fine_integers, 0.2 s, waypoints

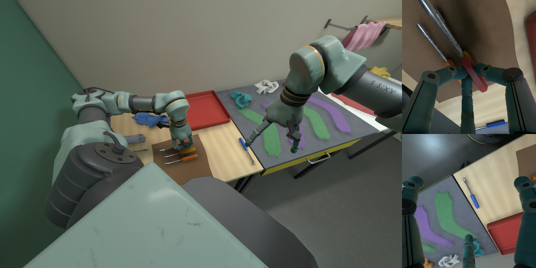R 449 55 231, 0 0 -100, 0 100 0, 142, tips 0 -82 147, 71 41 147, -71 41 147. L 311 350 67, 0 0 -100, 54 84 0, 11, tips 0 18 145, 7 -9 142, -8 -9 142. Base. Camera 84 52 589, 49 41 -77, 64 -77 0
44935,5515,23141,2,-31396,35,14210,0,-8181,14668,7069,4079,14675,-7069,4080,14674,31062,34983,6725,8796,30147,30,1132,0,1808,14540,712,-883,14244,-763,-869,14250,0,0,0

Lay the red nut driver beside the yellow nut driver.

44921,5509,23147,0,-31407,15,14210,0,-8180,14669,7068,4079,14675,-7067,4080,14675,30552,32207,5779,8809,30149,-11,0,0,747,14060,250,-119,13775,-209,-99,13784,6,-7,-4
